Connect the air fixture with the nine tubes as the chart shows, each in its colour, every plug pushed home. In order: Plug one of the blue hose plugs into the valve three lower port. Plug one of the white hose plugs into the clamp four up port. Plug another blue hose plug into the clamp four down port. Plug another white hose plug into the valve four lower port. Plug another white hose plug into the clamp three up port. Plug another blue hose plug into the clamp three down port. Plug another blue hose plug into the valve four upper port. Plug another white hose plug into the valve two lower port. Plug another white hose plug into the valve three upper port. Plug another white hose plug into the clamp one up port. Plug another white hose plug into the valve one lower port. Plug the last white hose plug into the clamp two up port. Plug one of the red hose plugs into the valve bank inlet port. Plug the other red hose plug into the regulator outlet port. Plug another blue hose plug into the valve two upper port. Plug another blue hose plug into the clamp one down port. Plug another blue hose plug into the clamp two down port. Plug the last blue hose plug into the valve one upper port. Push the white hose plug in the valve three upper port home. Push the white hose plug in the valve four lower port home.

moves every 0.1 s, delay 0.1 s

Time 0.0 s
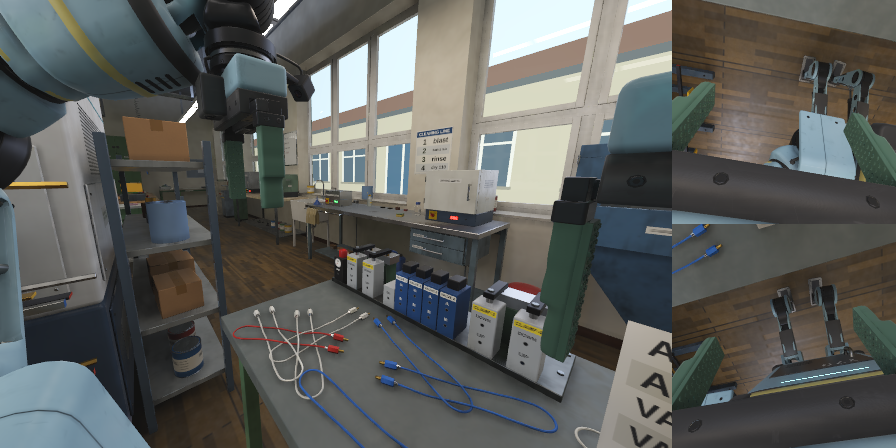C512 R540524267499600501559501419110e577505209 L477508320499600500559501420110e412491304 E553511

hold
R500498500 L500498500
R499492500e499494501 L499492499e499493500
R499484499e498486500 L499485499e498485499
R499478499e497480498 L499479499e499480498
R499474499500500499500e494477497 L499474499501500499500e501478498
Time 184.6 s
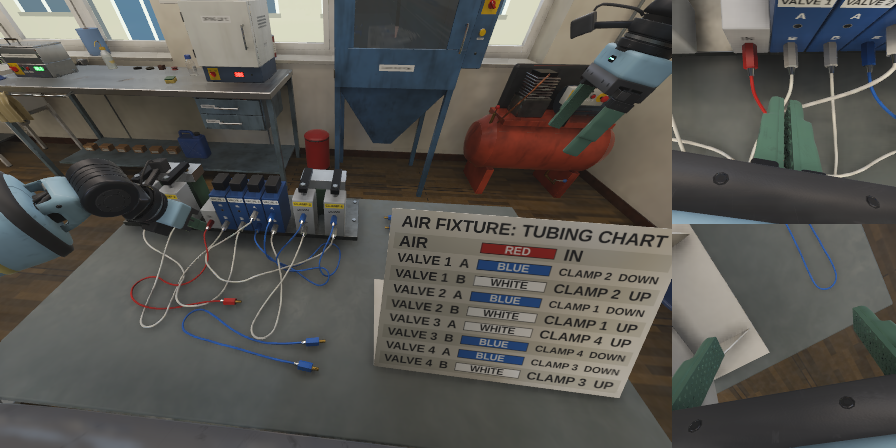C544 R602547354484598506538500592110e610519278 L420603351519586547592501461003e364554264 E505544

L525501466499531500500
L524502466500531500500
L523504466500531500500e497496495
L522506466500531500500
L521511469500531500500
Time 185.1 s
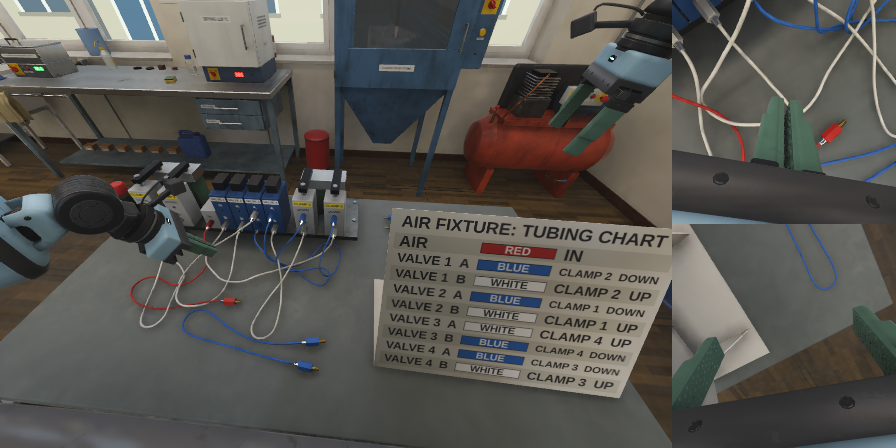C544 R602546354484598506538500592110e610519278 L434603332542587528554501416003e361552259 E505544

L518518472500531500500
L514524477500528500500
L510527483500522500500
L507525489500515500500
L502518495
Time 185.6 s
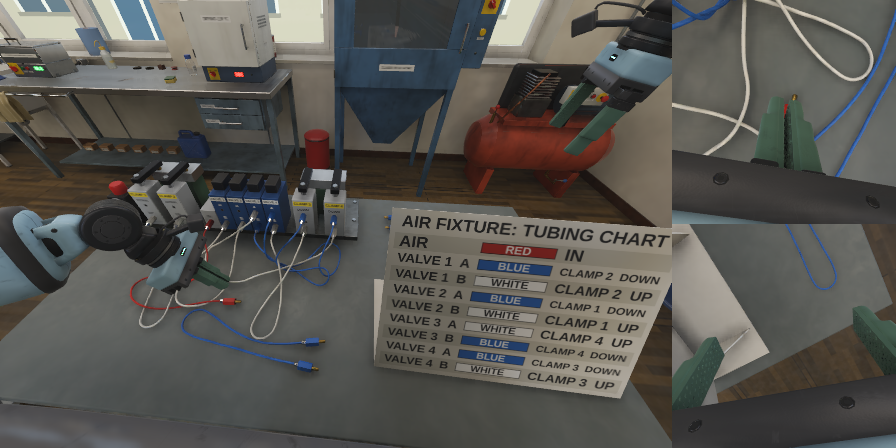C544 R602546354484598506538500592110e610518278 L443613318550586503505501400003e363556261 E505544

L500510499
L500504500500500501500
hold
hold
hold
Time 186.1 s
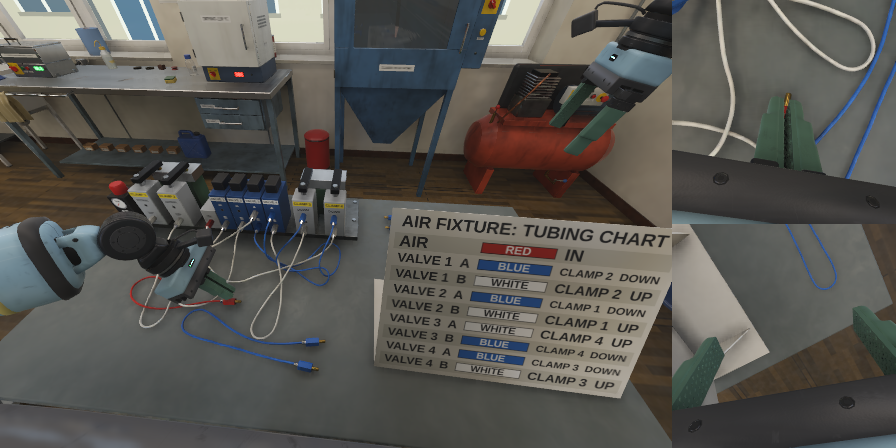C544 R602546354484598506538500592110e610518278 L443619317550587500498501400003e364558262 E505544

L498502499
L497504499499500499528
L497505498499501499500
L497505498
L498504499
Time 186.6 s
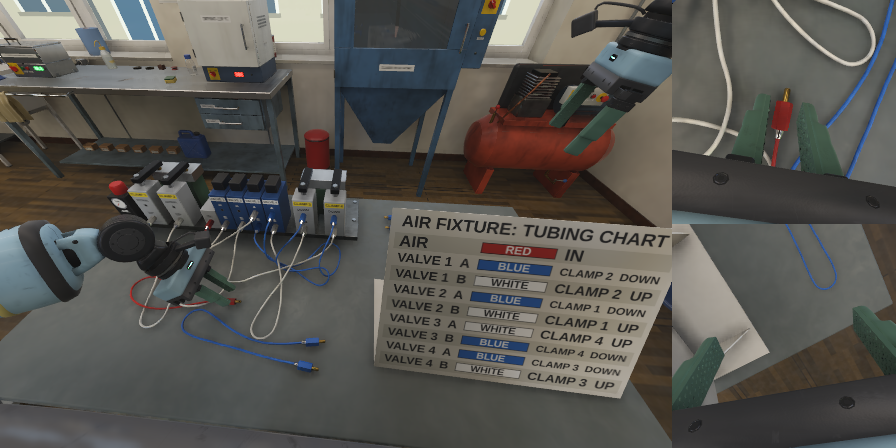C544 R602546354484598506538500592110e610518278 L442620316551586499498500400031e363558262 E505544

L500503500
L500506500
L500510500
L500510500
L500508500
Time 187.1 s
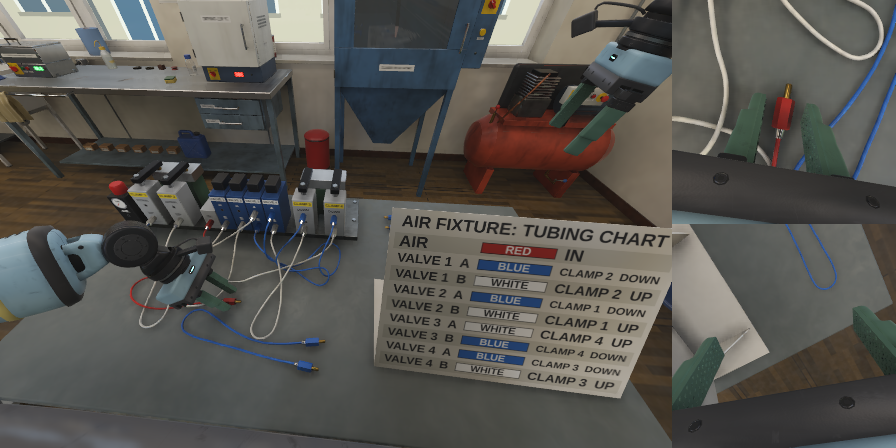C544 R602546354484598506538500592110e610518278 L442624316550586499498500400031e363559261 E505544

L500505500
hold
L500502500500500500469
hold
hold
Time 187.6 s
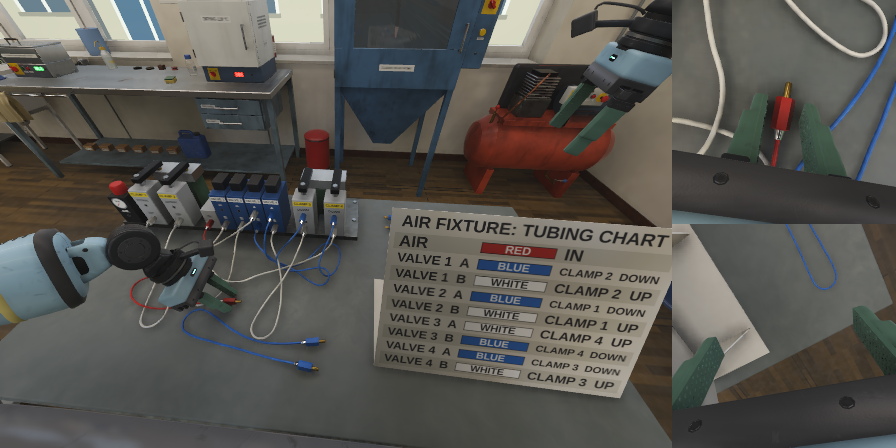C544 R602546354484598506538500592110e610519278 L442625316551586498497499400021e364560262 E505544

hold
L500501502500500500500
hold
hold
hold
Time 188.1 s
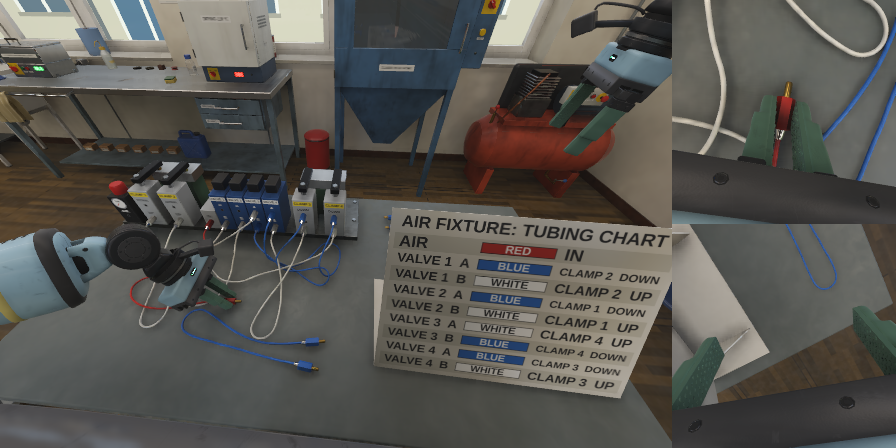C544 R602546354484598506538500592110e610519278 L442625316551586498497499400015e364560262 E505544

L500493500
L500485501500498500500
L498477502500489500500
L495474503500480500500
L493474505500474500500
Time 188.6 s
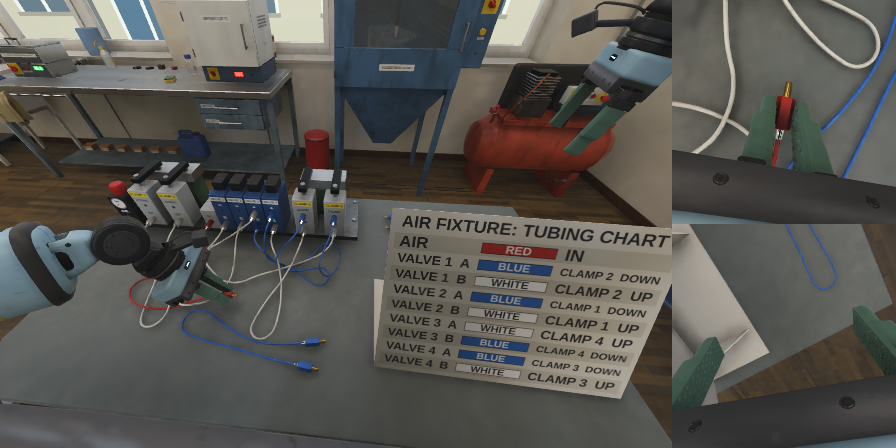C544 R602546354484598506538500592110e610518278 L441618316550586504509499400015e362558260 E505544

L491476506500472500500
L488478506500473500500
L485478505499475499500
L479477505499480500500
L474478504500484500500
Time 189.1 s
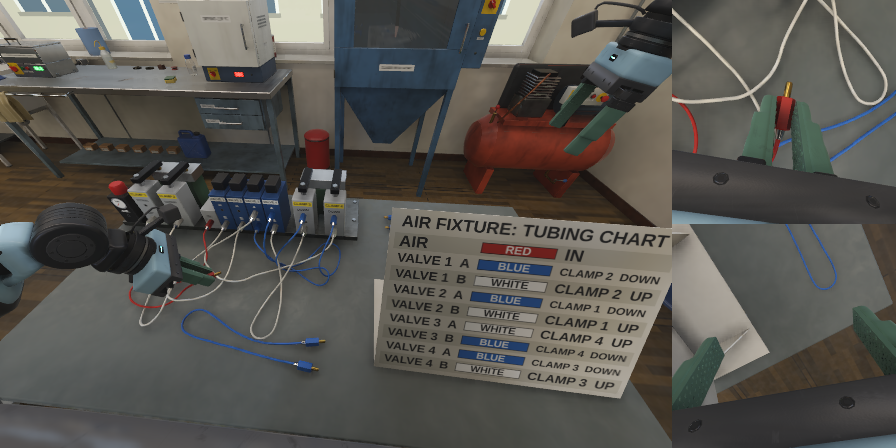C544 R602546354484598506538500592110e610518278 L434605320542586527555499417015e358551251 E505544

L469478504500489500500
L464479504500494500500
L460481505
L458484506
L456488508
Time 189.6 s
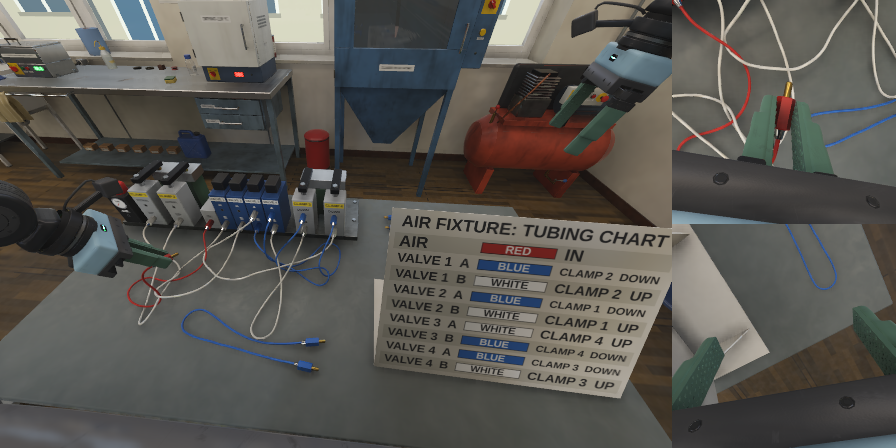C544 R602546354484598506538500592110e610518278 L415594322538586533566499425015e355545239 E505544

L456492510
L456496511
L456500513
L456504514500499501500
L457506515500498501500
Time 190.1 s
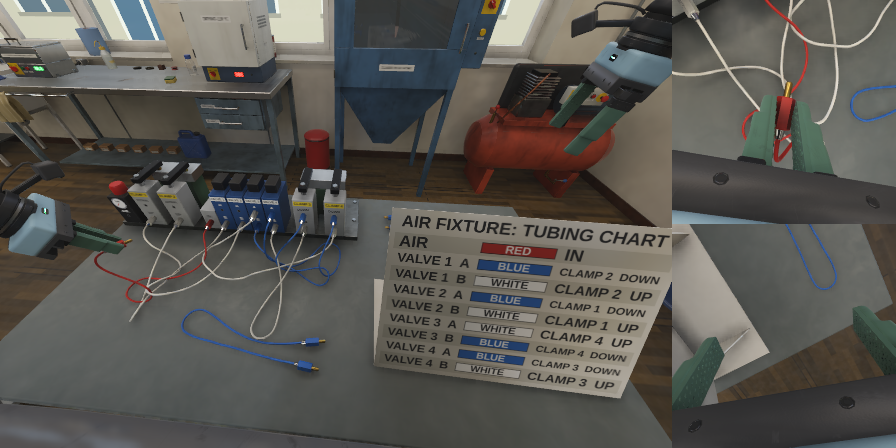C544 R602546354484598506538500592110e610518278 L391591328538586533566499425015e354542235 E505544

L459508516500495500500
L461509517500492500500
L463511517500489501500
L466512517500485501500
L470514517500480500500
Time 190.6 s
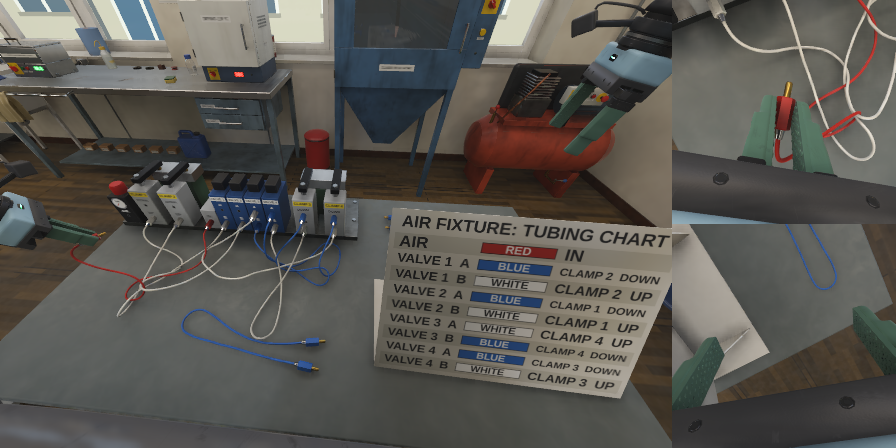C544 R602546354484598506538500592110e610518278 L369596337533587538576499435015e355545239 E505544

L473516517500477500500
L475517518500475501500
L478517519500474501500
L481518520500476500500e503504515
L485519523500481500500
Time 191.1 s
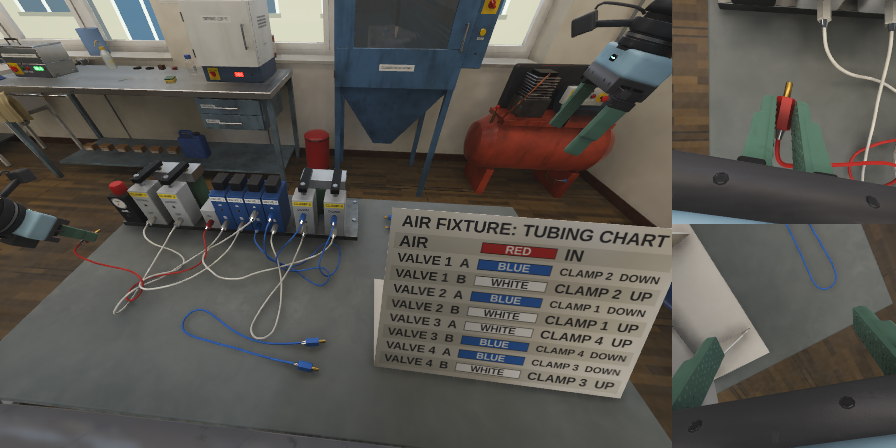C544 R602546354484598506538500592110e610518278 L356604346515587547596499471015e356548244 E505544

L491518528500488501500
L498522531500494501500
L501518530500497500500
L502514524500499500500
L502508517
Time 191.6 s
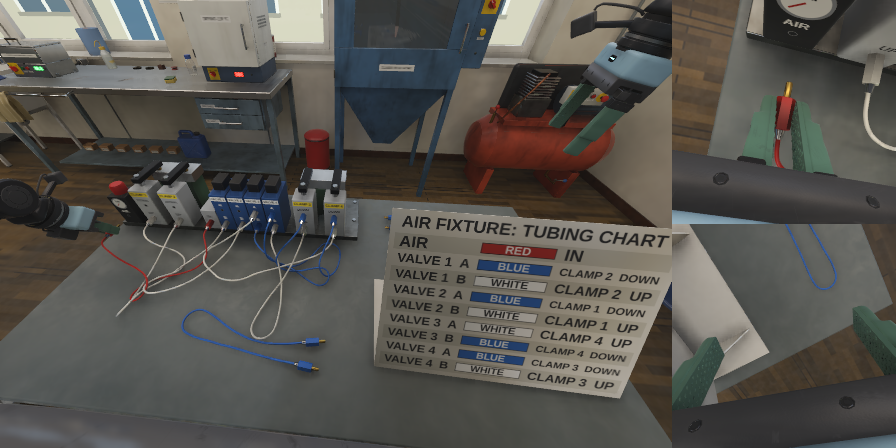C544 R602546354484599506538500592110e610519278 L352616362505587549600499492015e362554260 E505544

L501504510
L501501504
hold
L500500500
hold
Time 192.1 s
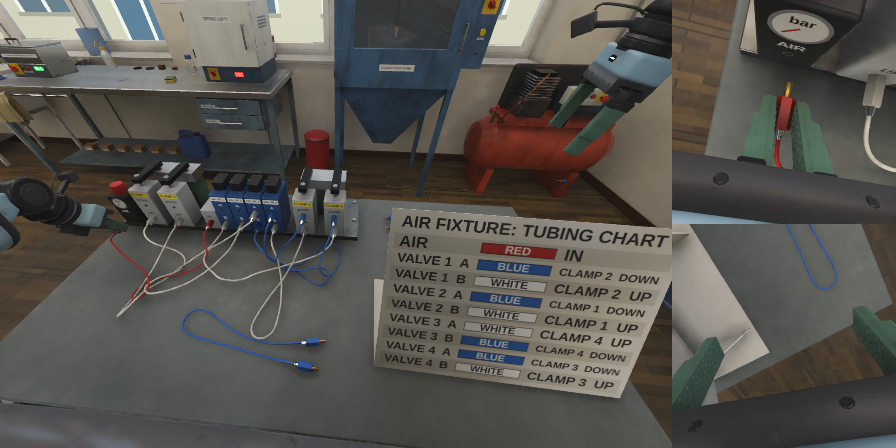C544 R602546354484598506538500592110e610519278 L353617366505587549600499492015e365556265 E505544

hold
L500499502
L499499504501500500500
L498498506
L498498505501500500500
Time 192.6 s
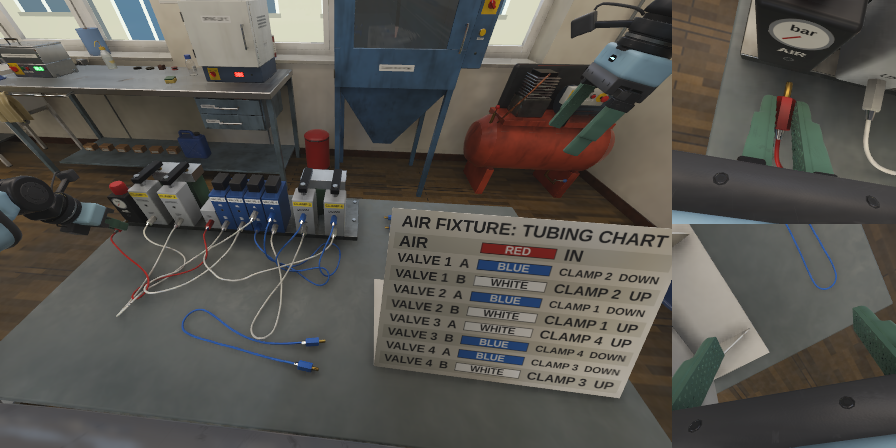C544 R602546354484598506538500592110e610519278 L352617368505587550600499492015e365556266 E505544

L498498505501500500500
L498499505501500500500
L499499505
L500499505
L500500506
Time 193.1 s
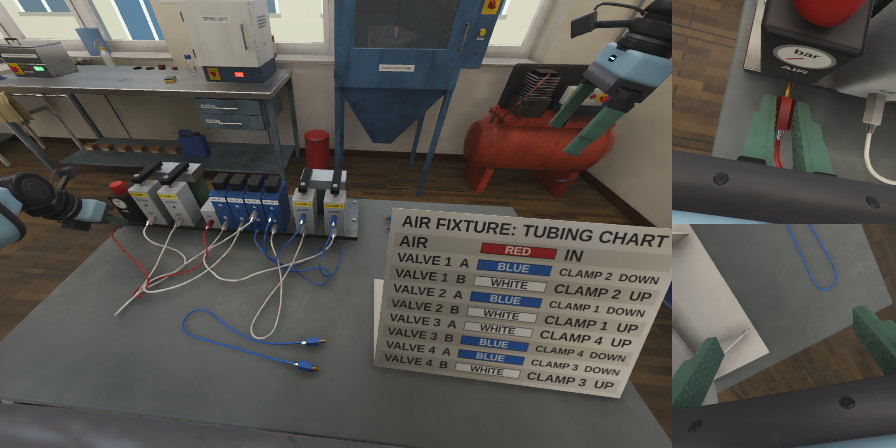C544 R602546354484598506538500592110e610519278 L351616370505586551600499491015e367557268 E505544

L501500506
L501500506
L500500505
L501500506
L501500508
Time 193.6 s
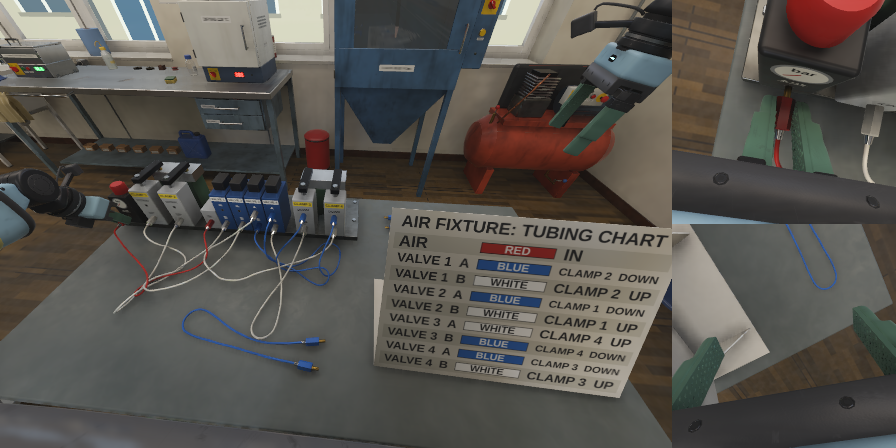C544 R602546354484598506538500592110e610519278 L352616373505586551600499491015e369557272 E505544

L501500509
L501500509
L501500510
L501501512
L501501513
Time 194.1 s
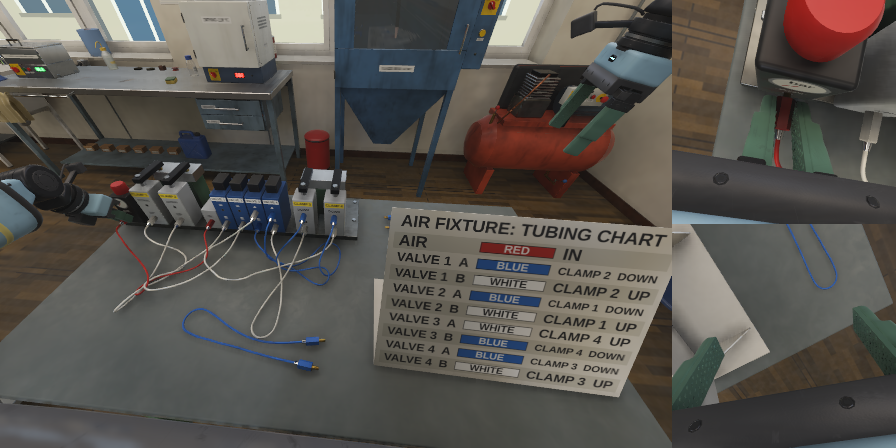C544 R602546354484598506538500592110e610519278 L352616375505587549600499491015e371558276 E505544

L501501512
L500501502501500500500
hold
hold
hold
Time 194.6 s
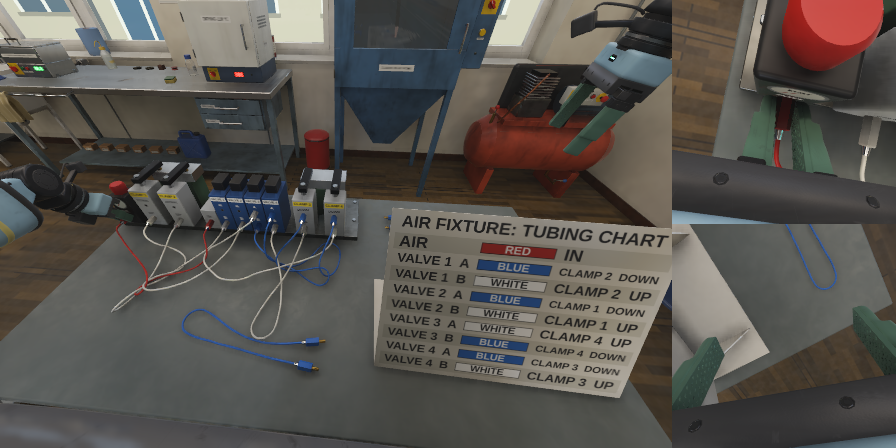C544 R602546354484598506538500592110e610519278 L352616375505587549600499491015e372558275 E505544

hold
hold
L500500501502499500500
L500501498
hold
L500500498
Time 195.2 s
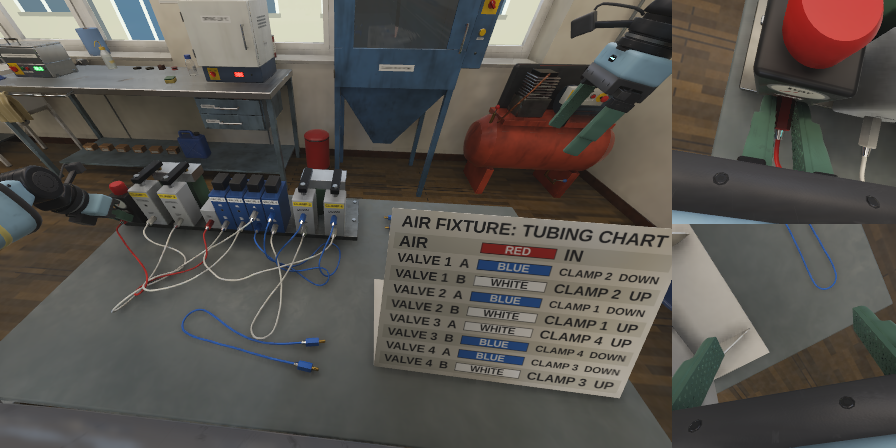C544 R602546354484598506538500592110e610519278 L352616375505586551600499492015e371558274 E505544

hold
hold
L500500499500501500512
hold
hold
L500499500
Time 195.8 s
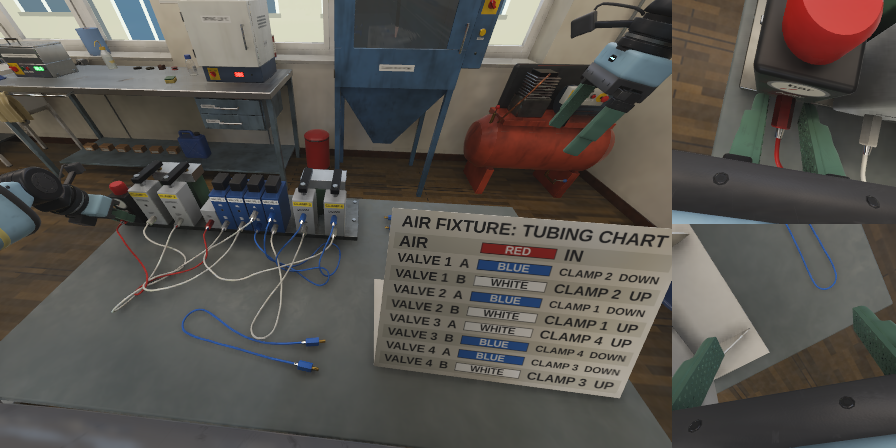C544 R602546354484598506538500592110e610519278 L352616375505586552600499491027e371558274 E505544

L499494497
L499487492
L500476485
L503470480500501500480
L516476477500505500500
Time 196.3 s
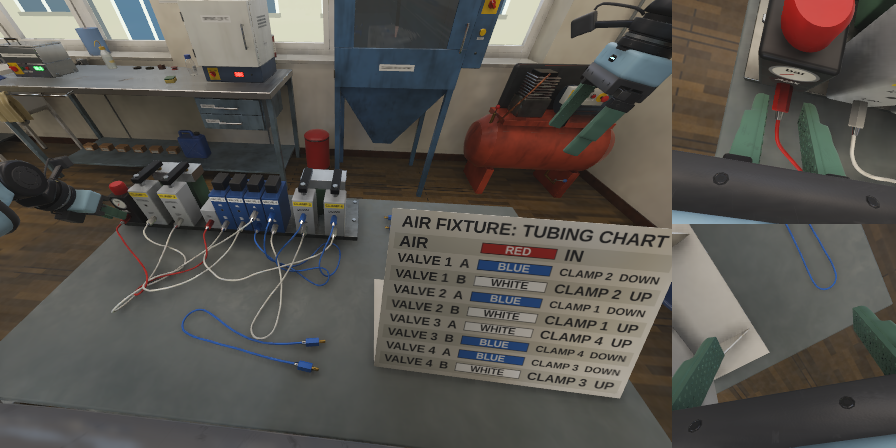C544 R602546354484598506538500592110e610519278 L352608370505586552600499491027e367555269 E505544

L531486475500509500500
L544494474499513500500
L551498474499515500500
L554500473500515500500
L555501473500515500500
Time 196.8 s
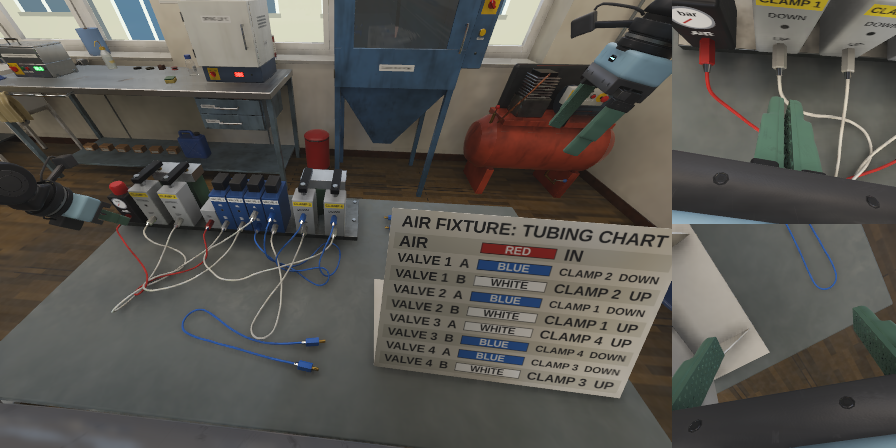C544 R602546354484598506538500592110e610519278 L373602356515586549596500471003e359551254 E505544

L555501473499516500500
L554501473499516500500
L554501473500516499500
L555501473500516499500
L555501472499516500500
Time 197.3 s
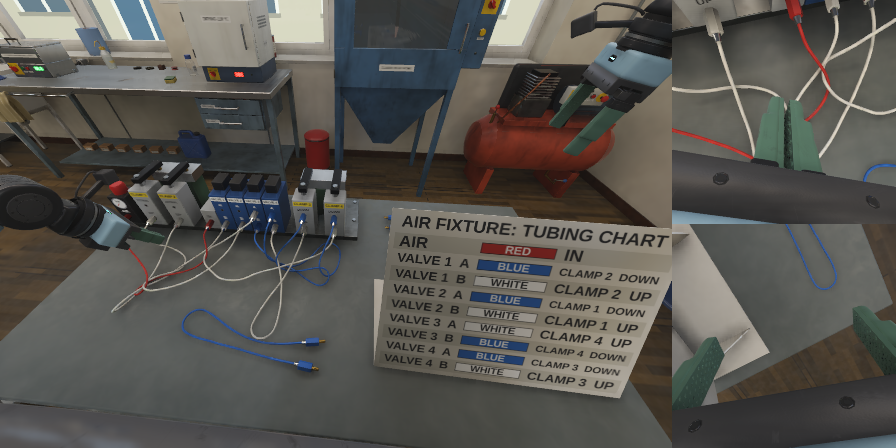C544 R602546354484598506538500592110e610519278 L399603343527586544585501447003e357549247 E505544

L555501472499515500500e501498506
L554501473500515500500e502500508
L553500473500516500500
L553501471499516500500
L553499472499515500500
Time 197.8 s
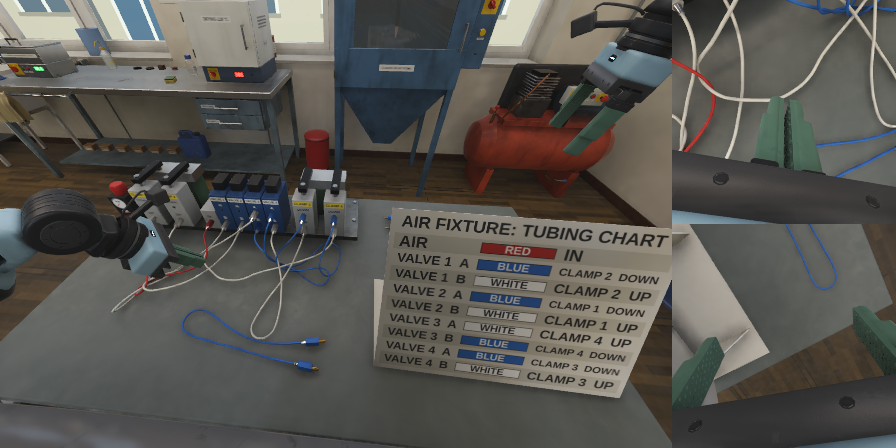C544 R602546354484598506538500592110e610519278 L432603326539586533564501423003e358550251 E505544

L553500472499515500500
L554501472500515500500
L553501472500515500500e517509532
L553500472500515500500
L552500472500515500500
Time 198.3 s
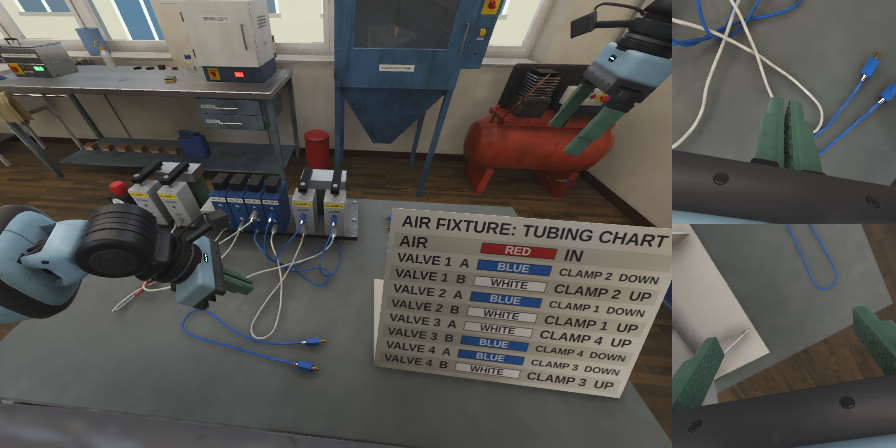C544 R602546354484598506538500592110e610519278 L461603310546587520539500408003e365555266 E505544

L552503472499515500500
L549509474499515500500
L544516476500515500500e534516530
L532525482500512500500e526517519
L520531488500509500500e517519509
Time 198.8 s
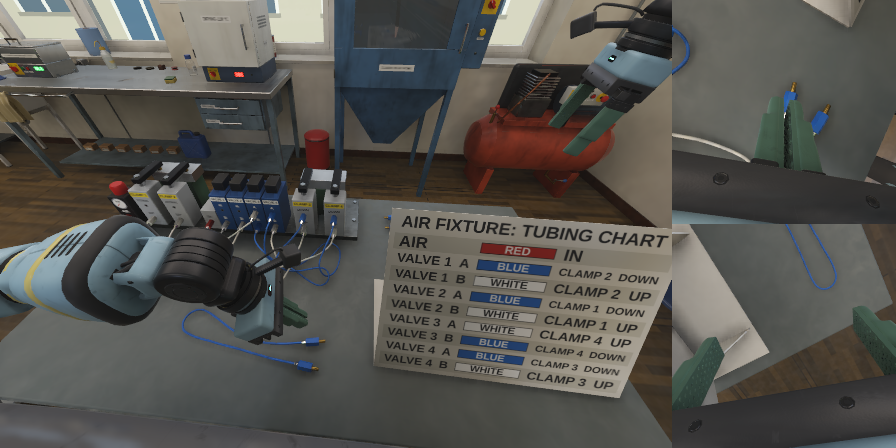C544 R602547354484598506538500592110e610519278 L487608296549587506512500401003e382564285 E505544

L510526494500505499500
L503515499
L499507500500500500500
hold
L500500500
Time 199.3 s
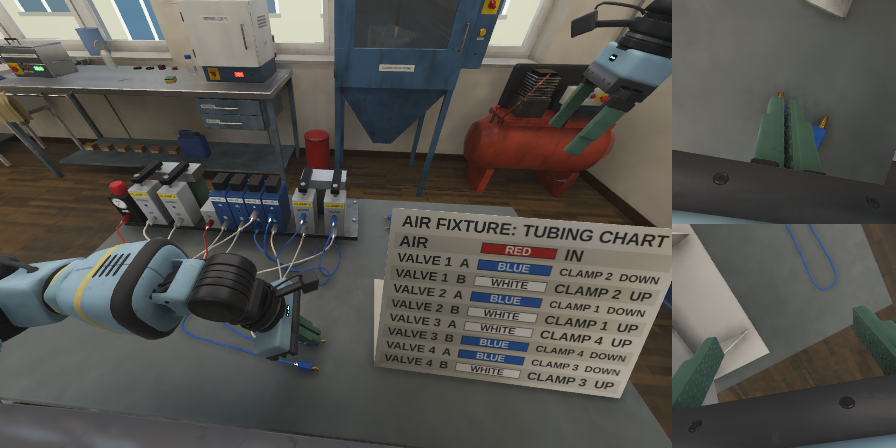C544 R602546354484598506538500592110e610519278 L491618294550587503506500400003e387570287 E505544

hold
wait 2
L498503501
L497506501500500500528
L496507501
L496507502500499499500
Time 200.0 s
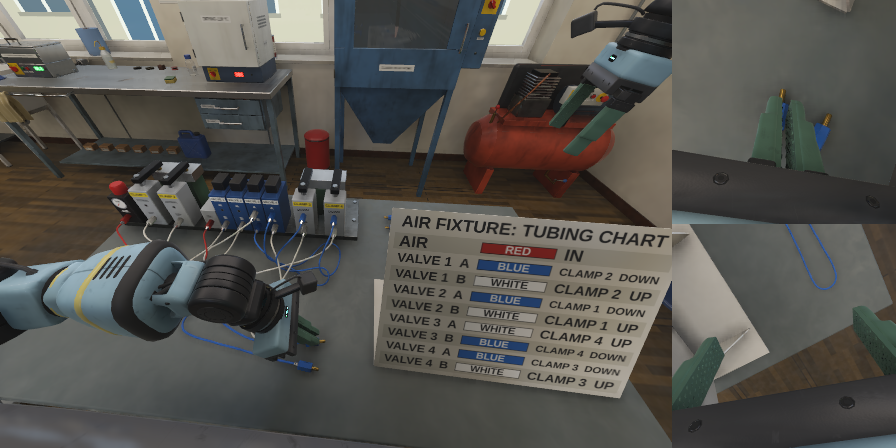C544 R602546354484598506538500592110e610519278 L490620294550587503506500400013e387570286 E505544

hold
L499503500
L500506500
L500510500
L500510500
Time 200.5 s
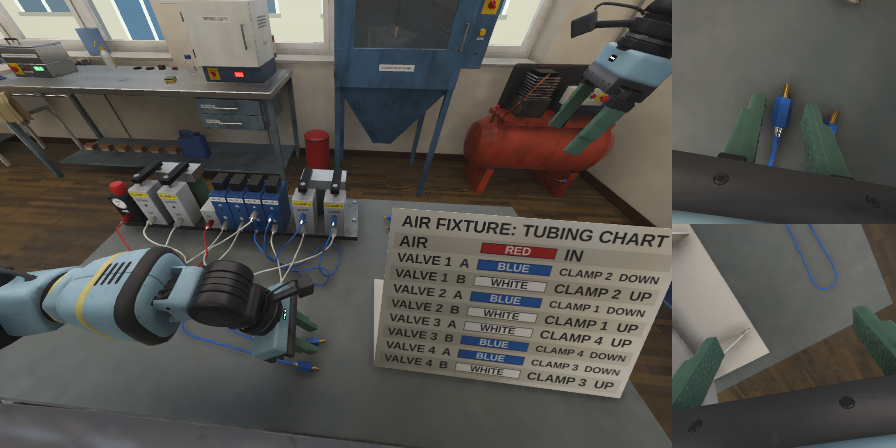C544 R602546354484598506538500592110e610519278 L489622294550586503507500400031e385572285 E505544

L500509500
hold
hold
L500501500
L500501500500500500469
hold
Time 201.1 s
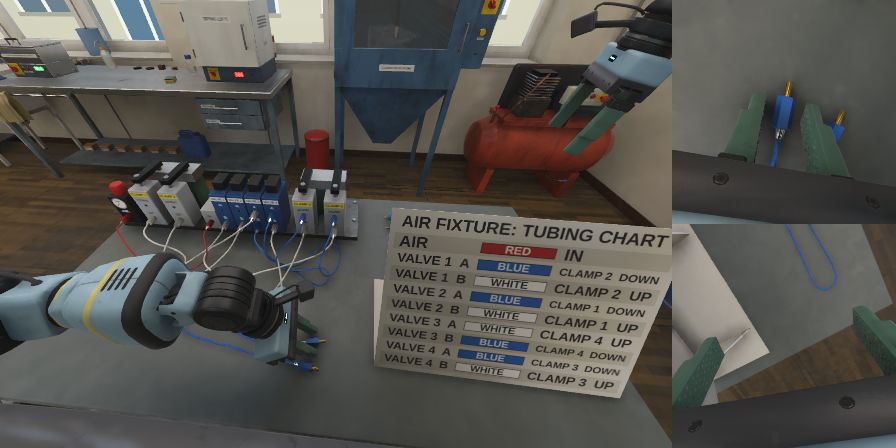C544 R602546354484598506538500592110e610519278 L489626294550586503507500400031e386573284 E505544

hold
hold
hold
hold
L500494501
L499484503500498500500
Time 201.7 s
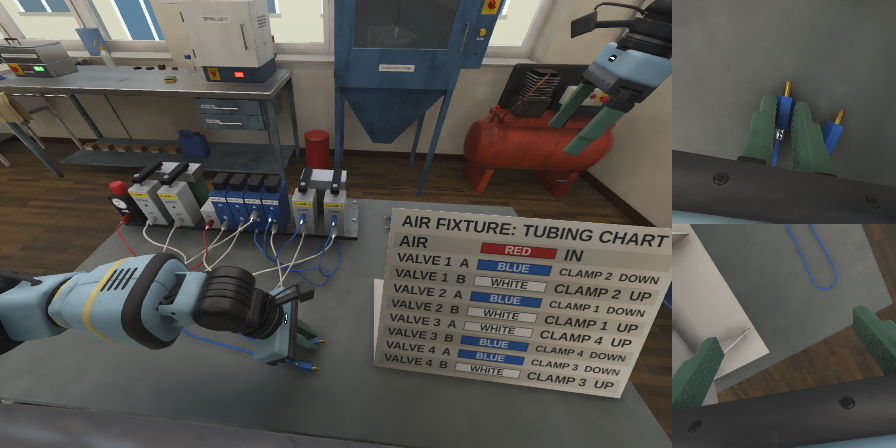C544 R602546354484598506538500592110e610519278 L489626294551586503507500400015e385573284 E505544

L493470510500491500500
L485460518500483500500
L479458524500478500500e486475496
L476461530500475500500e486475495
L472470535499474500500
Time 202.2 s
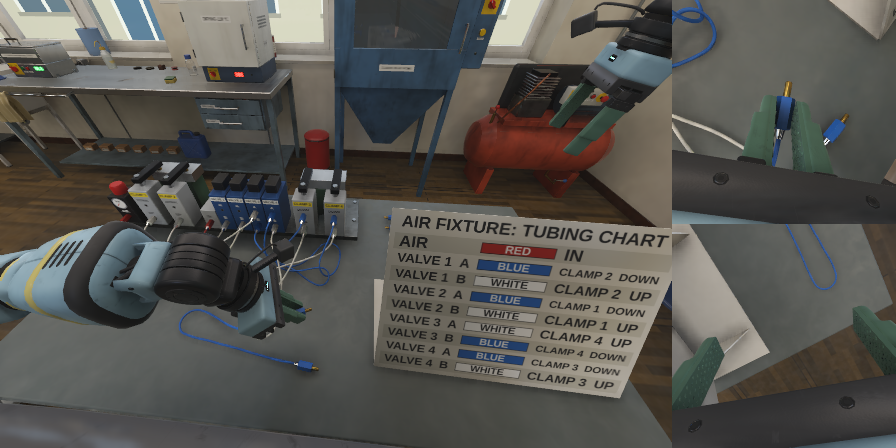C544 R602546354484598506538500592110e610519278 L482607303547586517534500406015e381565284 E505544

L468480538499474500500
L464489542500474500500
L462494544501474500500
L460498545500474500500
L460500545500474500500
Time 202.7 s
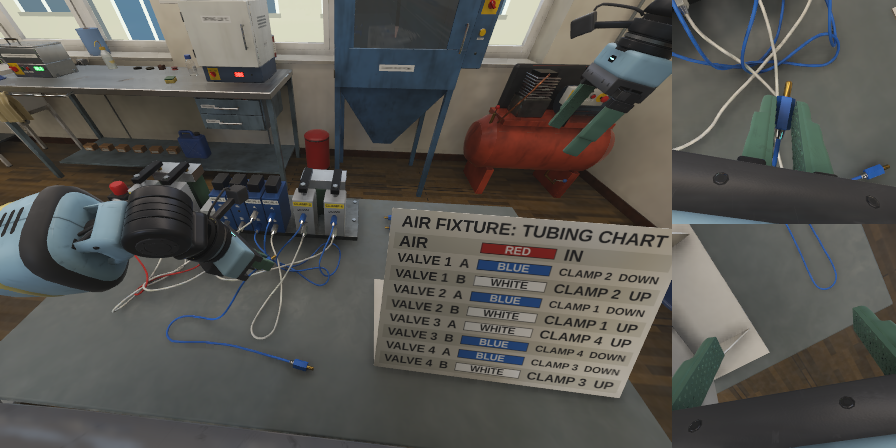C544 R602546354484598506538500592110e610519278 L463599326534587537575499434015e374558278 E505544

L460501545500473500500e497496498
L459501544500473501500
L460504542500474501500
L465509539500475500500
L477513531501483500500
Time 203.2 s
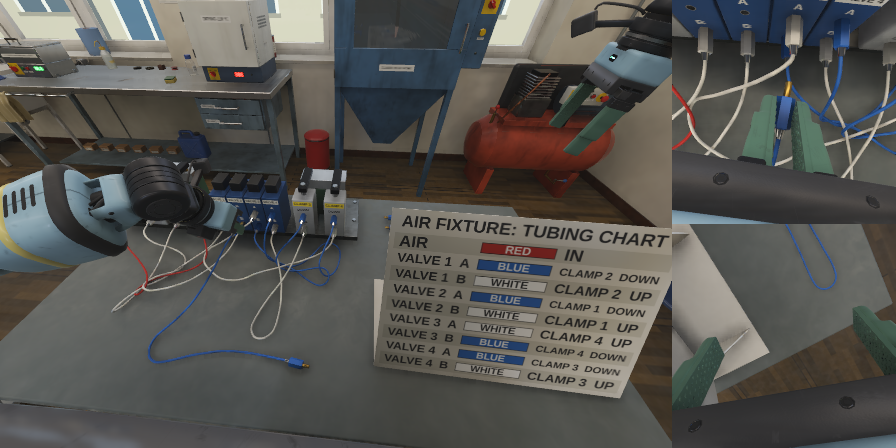C544 R602546354484598506538500592110e610519278 L441600350511587548598499478015e373557277 E505544

L491515523501491501500
L499511515
L502505509500499500500
hold
hold
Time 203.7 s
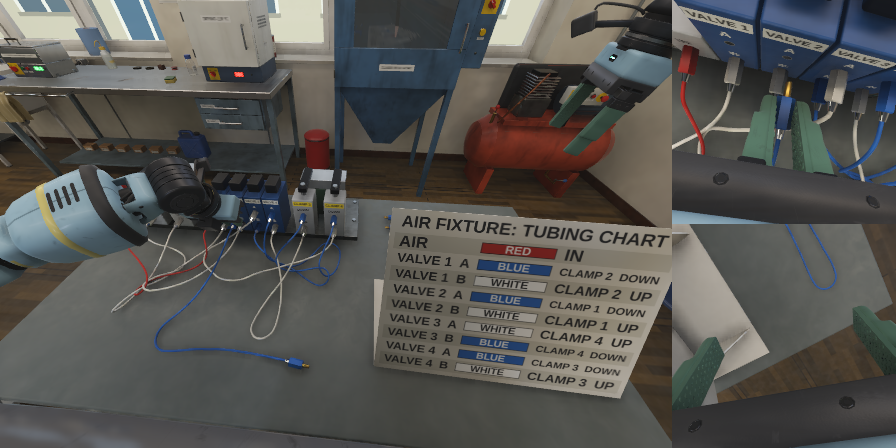C544 R602546354484598506538500592110e610519278 L437605360504587550600500492015e377560281 E505544

L500501500
hold
L500500500
L499500502
L498499504501501500500
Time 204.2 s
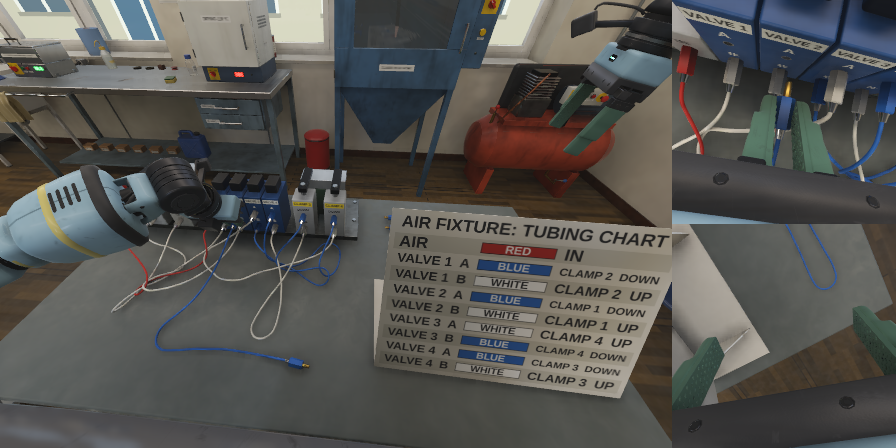C544 R602546354484598506538500592110e610519278 L437606360504587550600500491015e377560281 E505544

L498499505
L498500505
L498500505501500500500
L498500505
L499500505
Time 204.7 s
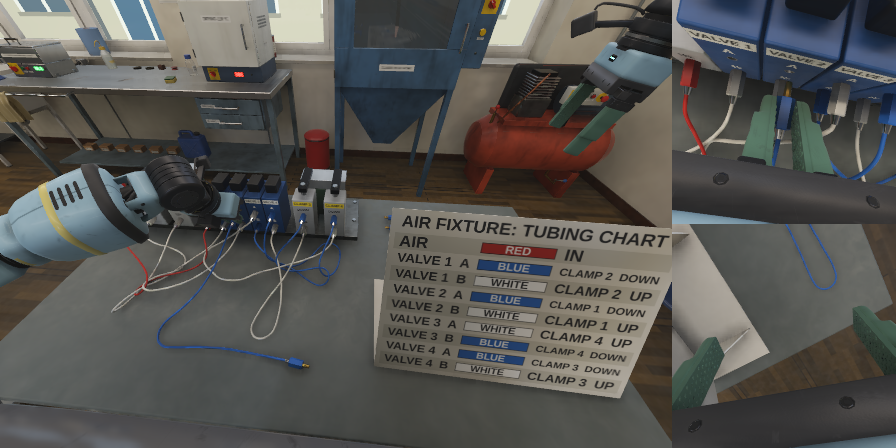C544 R602546354484598506538500592110e610519278 L436605362505586551600500491015e378560281 E505544

L500500505
L501499505
L501500505
L500500506
L500500508
